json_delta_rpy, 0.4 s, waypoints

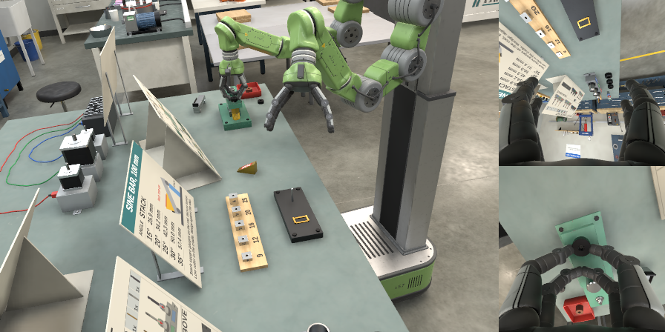R 554 -211 121, 0 -1 -100, 93 -37 1, 19, tips 19 -18 145, 18 17 146, -18 4 141, -18 -5 141. L 535 435 285, 30 57 -77, -88 47 0, 126, tips 18 74 147, 18 -74 147, -18 -74 147, -18 74 147. Base. Camera 851 1256 737, -18 -82 -54, -96 27 -8

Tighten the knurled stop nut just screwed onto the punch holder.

{"right": {"position": {"x": -1.3, "y": 2.7, "z": 0.8}, "rotation": {"roll": 0.5, "pitch": 0.2, "yaw": -5.5}, "grip": 0.17, "thumb": {"thumb_x": 0.0, "thumb_y": -1.4, "thumb_z": 0.1}, "index": {"index_x": 0.0, "index_y": 0.7, "index_z": 0.7}, "middle": {"middle_x": 0.0, "middle_y": 0.7, "middle_z": 0.8}, "ring": {"ring_x": 0.0, "ring_y": -0.8, "ring_z": 0.9}}, "left": {"position": {"x": 0.0, "y": 0.4, "z": -0.1}, "rotation": {"roll": -0.1, "pitch": 0.0, "yaw": 0.0}}, "base": {"forward": 0.2, "left": 0.1, "turn_left": 0.0}}
